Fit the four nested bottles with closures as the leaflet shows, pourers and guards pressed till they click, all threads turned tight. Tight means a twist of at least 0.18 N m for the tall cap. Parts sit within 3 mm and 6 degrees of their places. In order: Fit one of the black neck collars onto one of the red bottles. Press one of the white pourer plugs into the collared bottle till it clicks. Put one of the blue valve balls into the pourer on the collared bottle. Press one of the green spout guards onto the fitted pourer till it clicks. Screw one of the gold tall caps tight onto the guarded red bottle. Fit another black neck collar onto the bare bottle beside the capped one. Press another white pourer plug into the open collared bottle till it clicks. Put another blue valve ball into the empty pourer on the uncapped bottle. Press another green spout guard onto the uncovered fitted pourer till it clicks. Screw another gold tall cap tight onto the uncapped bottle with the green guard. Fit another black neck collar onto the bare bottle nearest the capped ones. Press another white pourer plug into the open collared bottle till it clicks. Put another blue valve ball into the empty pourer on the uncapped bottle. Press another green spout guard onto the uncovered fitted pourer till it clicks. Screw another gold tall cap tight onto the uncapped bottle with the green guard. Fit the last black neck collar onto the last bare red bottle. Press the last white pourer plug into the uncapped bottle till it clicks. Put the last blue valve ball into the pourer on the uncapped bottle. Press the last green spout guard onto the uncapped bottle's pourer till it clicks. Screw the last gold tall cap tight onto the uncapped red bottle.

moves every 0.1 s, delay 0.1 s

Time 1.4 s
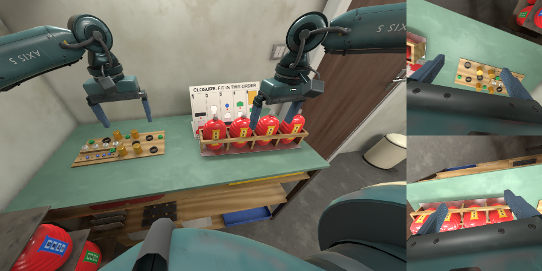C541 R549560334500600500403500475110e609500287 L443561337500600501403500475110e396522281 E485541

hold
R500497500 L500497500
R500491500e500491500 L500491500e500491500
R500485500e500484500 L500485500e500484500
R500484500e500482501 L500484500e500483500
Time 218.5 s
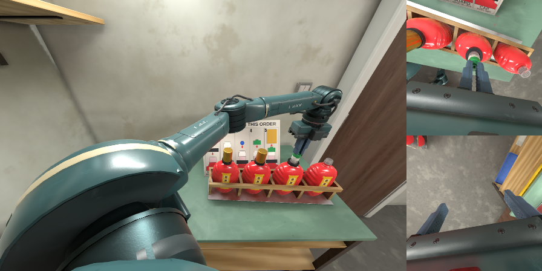C533 R613564217500600501445500583110e589502146 L593585355501600500600499502008e519540342 E556532

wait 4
L500502500
L500505500
L500508500
L500511500
L500514500
L500517500
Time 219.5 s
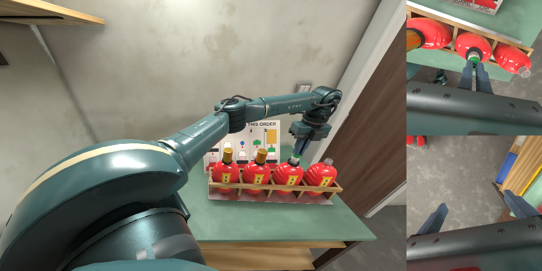C533 R614564217501600501445500583110e589502146 L593585356501600501600499502009e520540342 E556532

L500519501
L500520501
L500521501
L500522501
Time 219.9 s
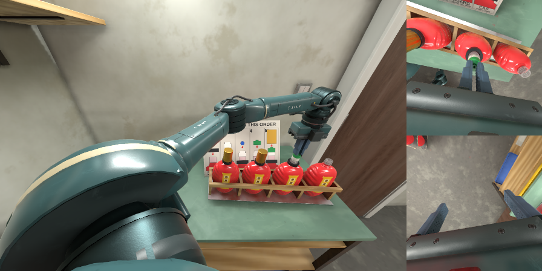C533 R614564218501600501445500583110e590502147 L594586356502600501600498502009e520540342 E556532

hold
hold
L500513501
L500505501499500502510
L500504500
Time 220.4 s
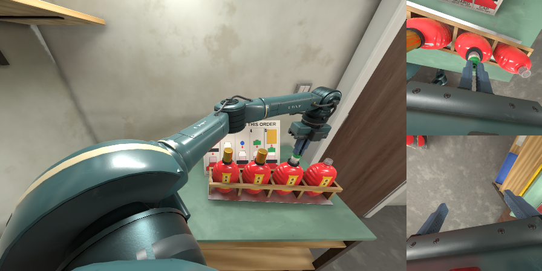C533 R614564217500600501445500583110e589502146 L593585356501600500600499502010e520540342 E556532

L500503500
hold
L500502500
L500496500
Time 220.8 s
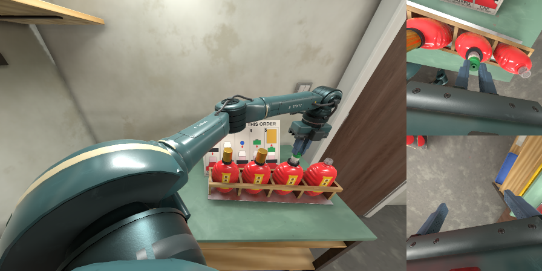C533 R613564217500600501445500583110e589502146 L593585355500600500600500502019e520540342 E556532

L497488500500500500529
L483480501
L466476502
L453478503
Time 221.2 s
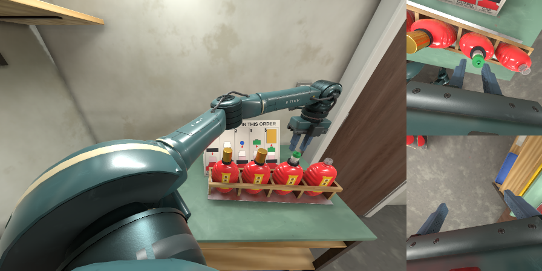C533 R613564217500600501445500583110e589502146 L586578356501600501600499502040e512537346 E556532

L447484503
L445490502
L444494502
L444498502
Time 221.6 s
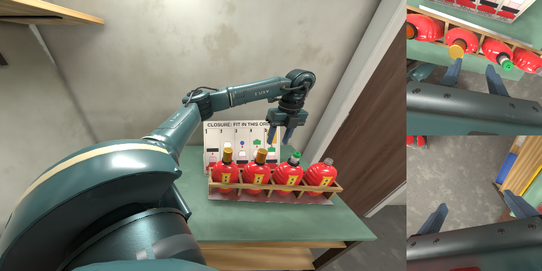C533 R613564217500600501445500583110e589502146 L564573357501600501600499502048e490538355 E556532

L443501503
L443504503
L443506503
L444507503
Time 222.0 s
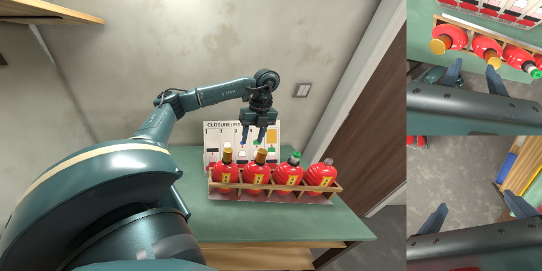C533 R613564217500600501445500583110e589502146 L540575358501600501600499502048e467540357 E556532

L445508502
L445511502
L445512503
L445513503
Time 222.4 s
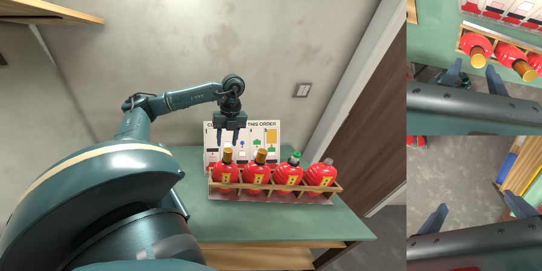C533 R613564217500600501445500583110e589502146 L517579359501600501600499502048e444542352 E556532

L446515502
L447516502
L447517503
L447518503e457501464
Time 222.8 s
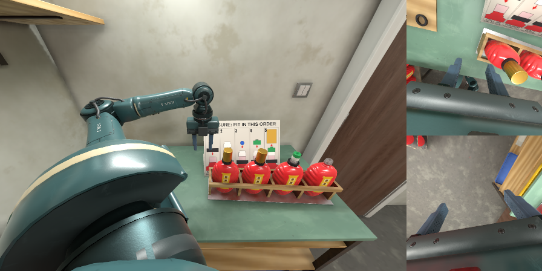C533 R613564217500600501445500583110e589502146 L494585360501600501600499502048e422541339 E556532

L448519502e460503461
L448520502
L448521502
L449522503
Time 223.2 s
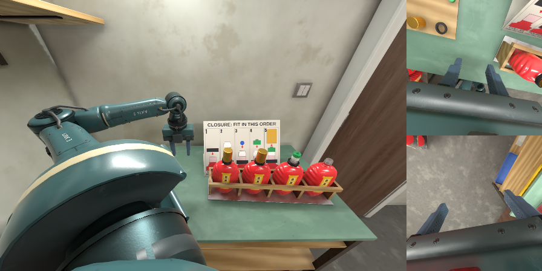C533 R614564217500600501445500583110e589502146 L472594361501600500600499502048e407541322 E556532

L449523503e479498462
L450524503e482501464
L450524502e485501466
L451525502e489500471
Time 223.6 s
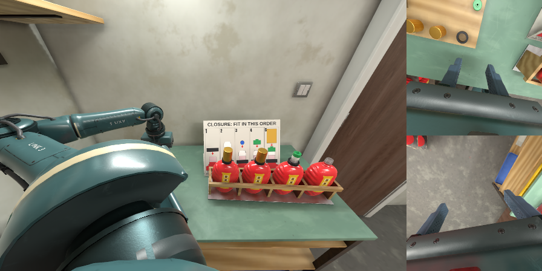C533 R613564217500600501445500583110e589502146 L451604362501600500600499502048e399541307 E556532

L450526502e492501475
L451527503e494504480
L452527503e495504482
L453528502e496505487
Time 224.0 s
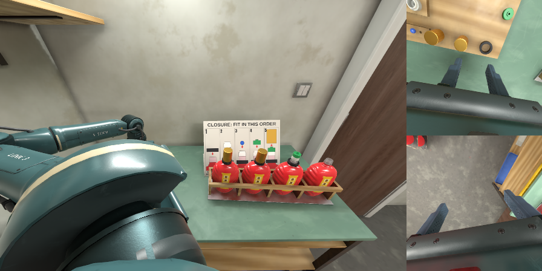C533 R614564217500600501445500583110e589502146 L430616363501600500600499502048e397542298 E556532

Re500501499 L453529502e498508490
L456527503e499509494
L461525502e500510498
L471520501
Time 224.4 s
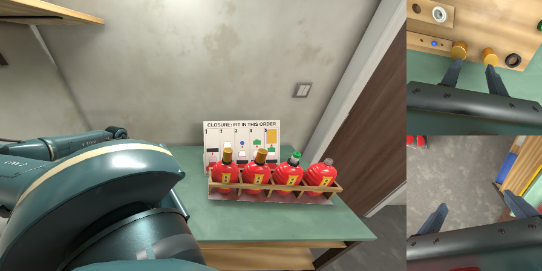C533 R614564217500600501445500583110e589502146 L412627364501600500600499502048e396546295 E556532

L481515501
L491509501
hold
hold
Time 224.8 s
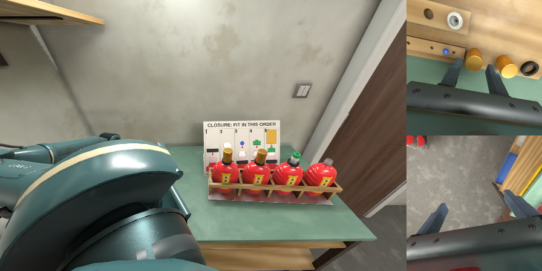C533 R613564217500600501445500583110e589502146 L406632364500600500600500502048e396548295 E556532

L500499500
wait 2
L500507500
L500515501
L500517501
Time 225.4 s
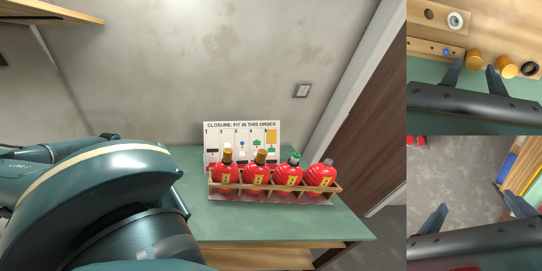C533 R613564217500600501445500583110e589502146 L406634364500600500600500502048e396549296 E556532

L500515500
L500511500
L500507500
L500504500e500505499
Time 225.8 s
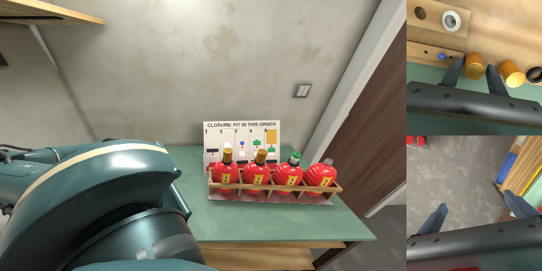C533 R613564217500600501445500583110e589502146 L406639364500600500600500502048e397551298 E556532

L500503500
hold
hold
L500500500500500500483
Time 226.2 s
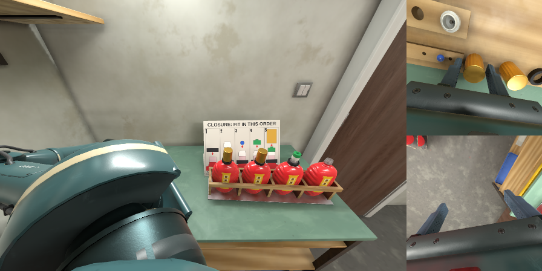C533 R613564217500600501445500583110e589502146 L406640364500600500600500502048e397551297 E556532

hold
hold
hold
hold
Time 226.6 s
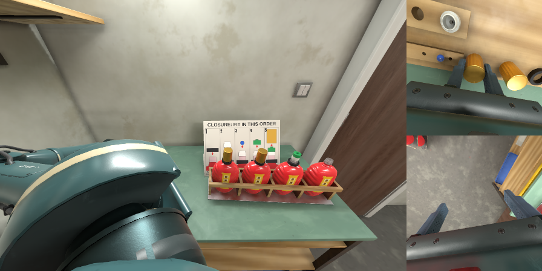C533 R613564217500600501445500583110e589502146 L406640364500600500600500502035e397551297 E556532

hold
L500488500
L501474500
L506462499500498500500e497484491
L513456499500495500500e497482490
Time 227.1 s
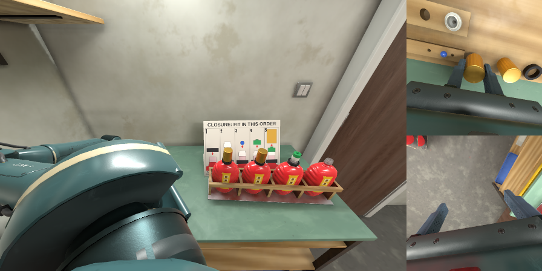C533 R613564217500600501445500583110e589502146 L407630364500600501600500503035e396547295 E556532

L523454499500492500500e498483494
Re500499501 L532456498499490500500e500484498
L538459498499489500500e501485503
L542463498500489500500e502488507
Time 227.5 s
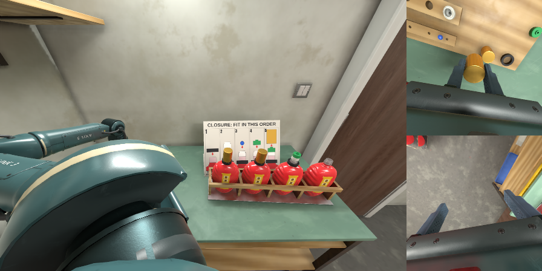C533 R613564217500600500445500583110e589502146 L419611364500600501599500517035e396540294 E556532

L545466498500489500500e503493512
L547469498500489499500
L549472498500489499500
L550474498499488500500
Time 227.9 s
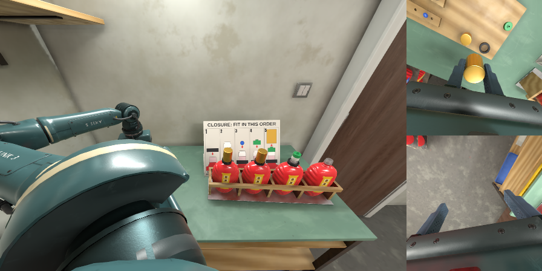C533 R613564217500600500445500583110e589502146 L439598363500600501595500532035e397537300 E556532

L551475497499488500500e510500531
L551477498500489499500
L551478498500489499500
L552480497500488500500
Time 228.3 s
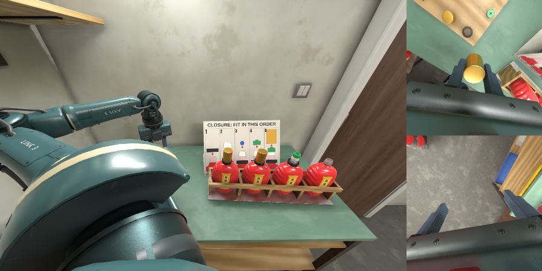C533 R614564217500600500445500583110e589502146 L458589362500600501589499546035e401537310 E556532

L553481497500488500500
L554483498500489500500
L554484498500489499500
L554485498500488499500
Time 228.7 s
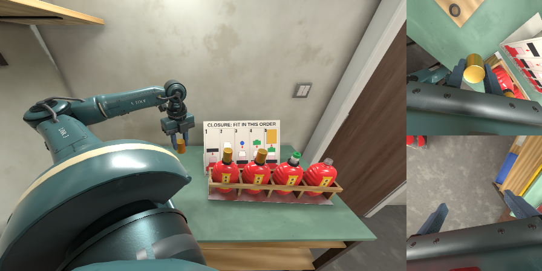C533 R613564217500600500445500583110e589502146 L483580361500600501579500561035e415538332 E556532

L554486497500488500500
L555488497500489500500
L555489498500489500500
L556490498500488499500
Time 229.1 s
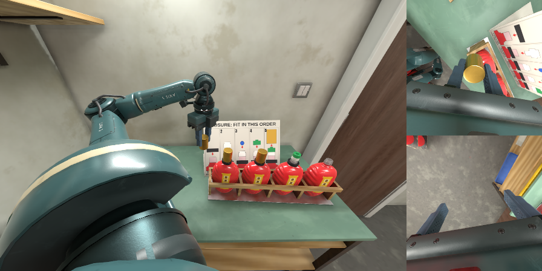C533 R613564217500600500445500583110e589502146 L506575359500600500568500573035e435542348 E556532

L556491498500488499500
L556492497500489500500e557503519
L556494497500489500500e556496514
Re499500500 L556495497501489499500e552488508
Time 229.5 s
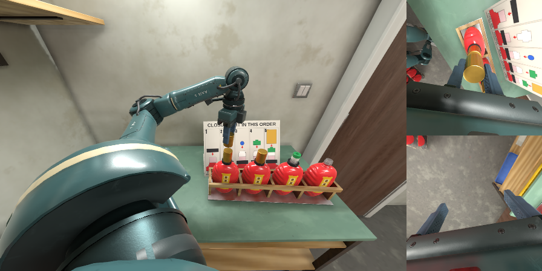C533 R613564217500600500445500583110e589502146 L530572358500600500554500584035e460544357 E556532

L556497497500489499500e549481503
L556497497500489499500e549482500
Re501500500 L556498498500489499500e551483496
L556501498500489500500e551483491
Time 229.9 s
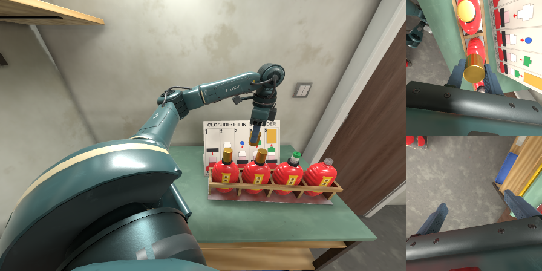C533 R614564217501600501445500583110e589502146 L554571357500600500540500592035e482537357 E556532

L556503498501488500500
L557502497501489499500
L556504497500489499500
L555506498500489499500
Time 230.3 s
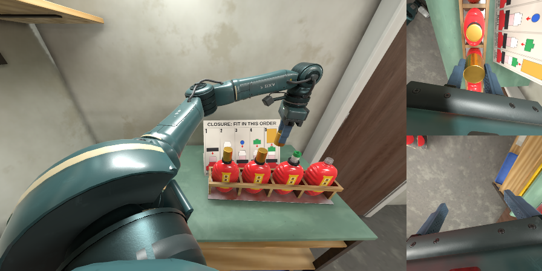C533 R613563217500600501445500583110e589502146 L577570356500600500524500597035e505532350 E556532

L547507499500491499500
L536507499501494499500
L520509500500497499500
L507510501
